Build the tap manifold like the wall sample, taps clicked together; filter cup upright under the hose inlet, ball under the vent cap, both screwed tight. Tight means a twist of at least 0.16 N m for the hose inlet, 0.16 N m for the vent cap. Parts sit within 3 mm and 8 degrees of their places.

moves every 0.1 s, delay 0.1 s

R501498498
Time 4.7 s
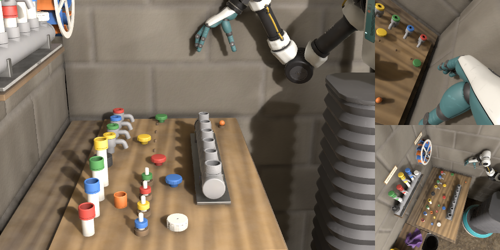C519 R524571647500600500400500506096t515488623i521606624m504606625r487607622l472604602e596586648

R498496494499499502500
R494492488496498504500
R490487479493497507500
R487482471490496510500
R486478467489495512500
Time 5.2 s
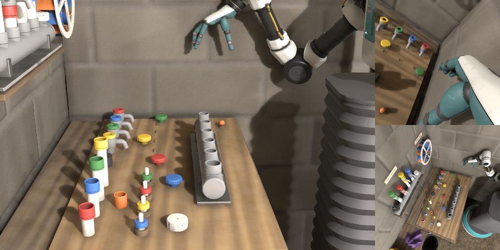C519 R521568642493600493400494503096t515488623i521606624m504606625r487607622l472604602e595586646

R487475465488494513500
R489474465487494512500
R491473465486493511500
R493472465486493511500
R495471466486493511500
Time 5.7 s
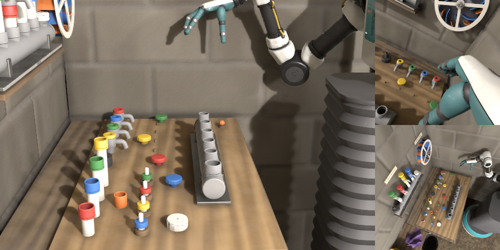C519 R513554622474591467404471495096t515488623i521606624m504606625r487607622l472604602e590586640

R498469466486493510500
R500468466486493510500
R502468468486493509500
R503469470486493509500
R504472474488494508500
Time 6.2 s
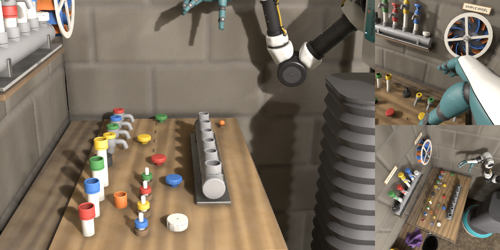C519 R513538604466574442412454493096t515488623i521606624m504606625r487607622l472604602e587585635

R505478480491495506500
R504486488494497503500
R502493494
hold
hold
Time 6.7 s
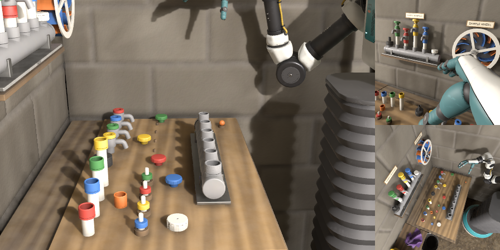C519 R514531599465566434415448494096t515488623i521606624m504606625r487607622l472604602e586585633

hold
hold
R502498498
R502497497
R502497497
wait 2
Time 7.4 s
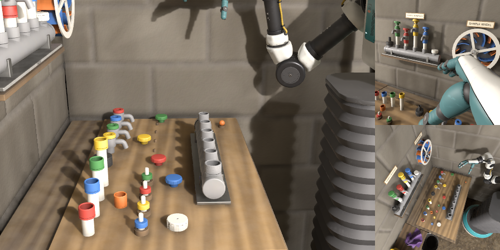C519 R514531598465566434415448494096t515488623i521606624m504606625r487607622l472604602e585585632

hold
Rr500499500
Ri501500500m501500500r500480501l501492504
Ri502500500m502500500r501448487l503463506
Ri502500500r502437457l507439486
Rr502458447l506447460
Rr502486461l505474456
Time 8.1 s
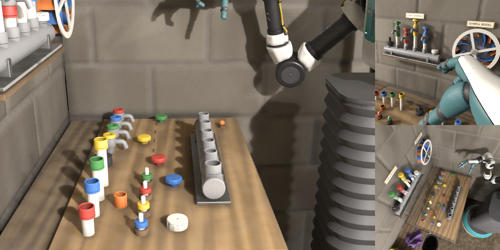C519 R514531598465566434415448494096t515488623i523606624m506606625r489540583l478543590e585585632

Rr501499487
Rr500500498
R500499499t500505501i501493501m500494500r500500497l500500495
R496502500502503499500t500512501i501485501m500488500
R491505501505506497500t500513501i500486501m500488500
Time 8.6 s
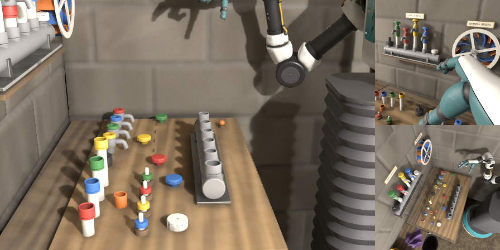C519 R513532599464567435414449495090t515493624i524597626m506600625r490540567l479539561e585585631

R484509503507509495500t500513500i500489500m500488500
R479512504508512494500t500512500i500489500m500488500
R477514506509513493500t500513500i500489500m500488500
R477514506510514492500t500513500i500489500m500488500
R477515507510514491500t500511500i500488500m501488500
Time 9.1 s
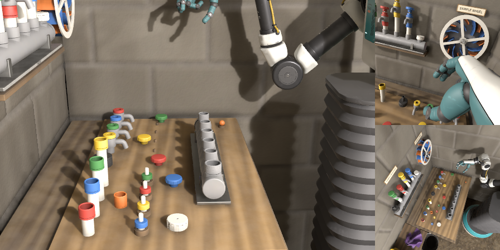C519 R504538602461578450410458504055t515512624i524580626m506583625r490540566l479539560e578583615

R476515506509514491500t500510500i500495500m501489500
R476515506509514491500t500502500i500495500m500495500
R475515507509515491500t500502500m500496500
R475516507508515490500t500502499i500497499m500498499l500500499
R475516507507515490500t501515497i499492498m500492498r500501498l500501498
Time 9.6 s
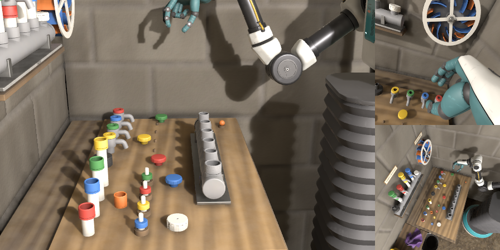C519 R489548607467591474407473524033t515522624i524570625m506570625r490540566l479539560e571575597

R474516507507514490500t500504499i500497499m500498499r500501500l500500499
R474516508507514491500t501512498i499494499m499494499r500501498l501500498
R474516508506515490500t499494502i500504501m500504501r500500501l501500501
R474517508505515490500
R473516508505514490500
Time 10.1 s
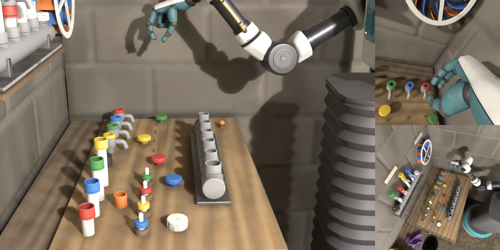C519 R476558613481598490412487545026t515527624i523568625m506568625r490540566l479539559e566566594

R473517508505514490500
R475515507504514490500
R477514507503513491500
R481512506502510493500
R485510505501508494500
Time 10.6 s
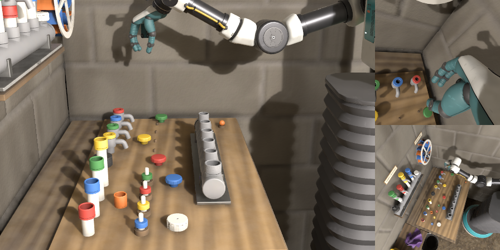C519 R464566617497600499423498564030t515524625i523569625m506570625r490540566l479539560e559549596

R492506502501505497500
hold
hold
R502498499500500500500
hold
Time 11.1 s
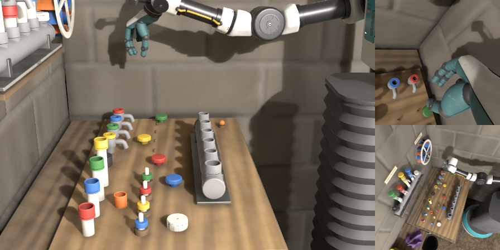C519 R461568618500600500426500567030t515524625i523569625m506570625r490540566l479539560e557543597

hold
hold
B499503502
B498510505
B496520510
B494529514
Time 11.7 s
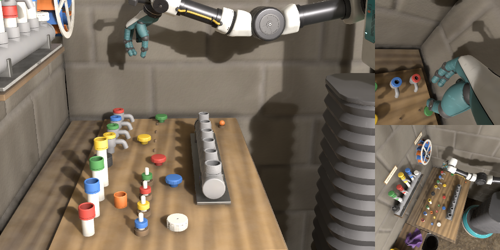C519 R461569613500600500425500566030t515524625i523569625m506570625r490540566l479539560e557543592

B491538519
B490546523
B488552526
R501499500 B487556528
B486559530
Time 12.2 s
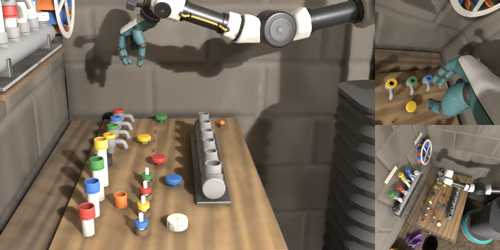C519 R462568577500600500420500560030t515524625i523569625m506570625r490540566l479539560e559543568

B486561531
B486561531
B486559530
B487556529
R502498501 B488552526
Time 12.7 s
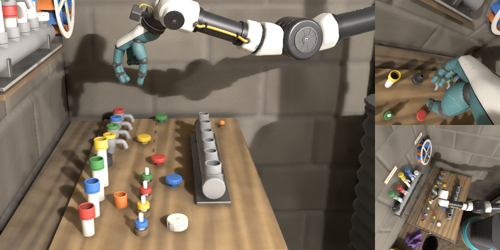C519 R467568526500600500414500551030t515524625i523569625m506570625r490540566l479539560e565543528

B490546523
B491539520
B493530516
B495521511
B498511505
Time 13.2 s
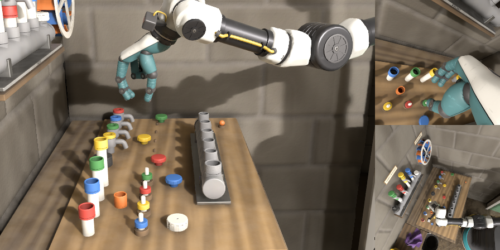C519 R474568493500600500411500545030t515524625i523569625m506570625r490540566l479539560e572543500

hold
hold
hold
hold
hold
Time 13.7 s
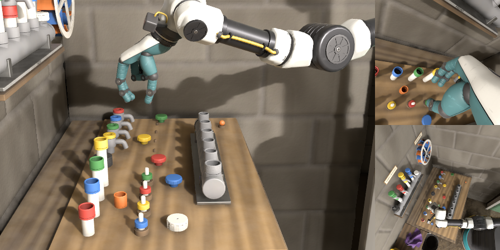C519 R474569492500600500410500544030t515524625i523569625m506570625r490540566l479539560e572543497

hold
hold
hold
hold
hold
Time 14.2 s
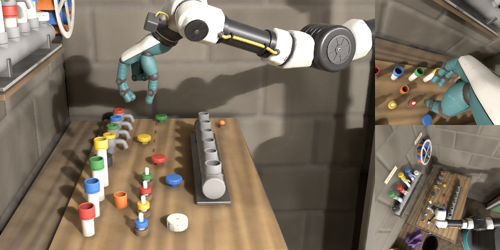C519 R475568491500600500410500544030t515524625i523569625m506570625r490540566l479539560e573543496

R506501509500502500500
R511505521500504500500
R516510535500505500500
R518511543500506500500
R520512547500508500500
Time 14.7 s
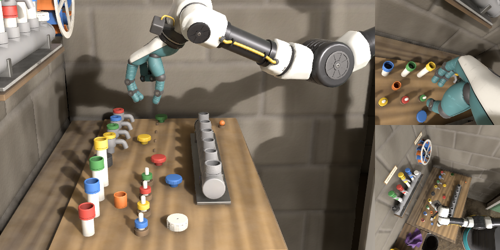C519 R479572501500600500413500549030t515524625i523569625m506570625r490540566l479539560e574552499

R521512547501508500500
R521513548501508500500
R521514548500508500500
R521513548500508499500
R521513547500508499500
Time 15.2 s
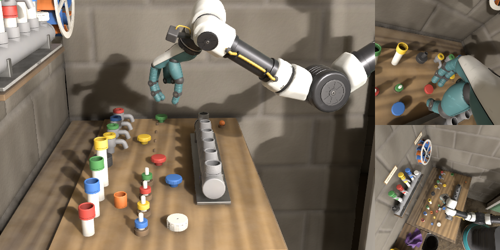C519 R490580529500600500422500562030t515524625i523569625m506570625r490540566l479539560e579572515

R521513548500509500500
R522514548501509500500
R522513548501508500500
R521514547500508500500
R521514548500508500500
